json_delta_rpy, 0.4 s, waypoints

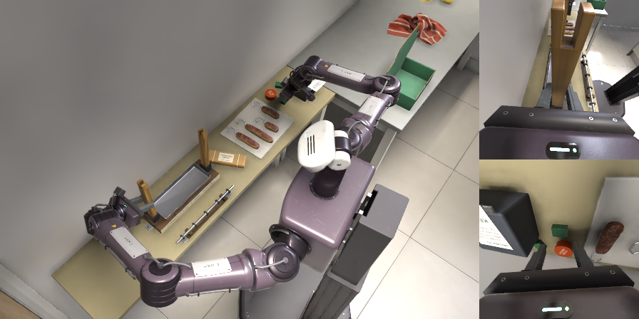R 435 -597 861, 40 -25 -88, 7 97 -24, 53. L 570 180 961, -14 -81 -57, -99 17 0, 27. Base. Camera -26 623 2230, 27 -49 -83, -86 -51 2

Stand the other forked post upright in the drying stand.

{"right": {"position": {"x": 0.3, "y": -0.1, "z": -0.1}}, "left": {"position": {"x": -0.2, "y": -0.3, "z": -13.6}, "rotation": {"roll": 0.1, "pitch": 0.0, "yaw": 0.1}, "grip": 0.00}}
